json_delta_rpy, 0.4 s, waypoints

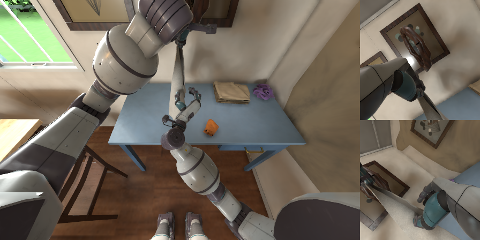R 581 -23 1148, 97 24 3, 23 -96 14, 45, tips 22 26 153, 30 90 155, 6 91 155. L 634 -4 1361, 54 -3 -84, -84 4 -54, 0, tips 19 -48 154, 31 -58 153, 5 -62 155. Base. Head 0 52. Camera 100 1 1542, 62 0 -79, 0 -100 0

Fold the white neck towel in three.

{"right": {"position": {"x": 6.5, "y": -9.8, "z": -1.0}, "rotation": {"roll": 0.0, "pitch": 0.1, "yaw": 0.0}, "grip": 0.29, "thumb": {"thumb_x": 0.1, "thumb_y": 5.2, "thumb_z": -0.2}, "index": {"index_x": 0.0, "index_y": -5.0, "index_z": -0.4}, "middle": {"middle_x": 0.0, "middle_y": -5.7, "middle_z": -0.2}}, "left": {"position": {"x": 0.4, "y": -0.5, "z": -0.6}, "rotation": {"roll": 0.0, "pitch": 0.1, "yaw": 0.0}, "thumb": {"thumb_x": 3.6, "thumb_y": -17.8, "thumb_z": -5.9}, "index": {"index_x": -1.2, "index_y": 8.2, "index_z": -3.1}, "middle": {"middle_x": 1.0, "middle_y": 6.8, "middle_z": -3.6}}, "base": {"forward": 0.0, "left": -0.1, "turn_left": 0.0}, "head": {"pan": 0.1, "tilt": 0.0}}
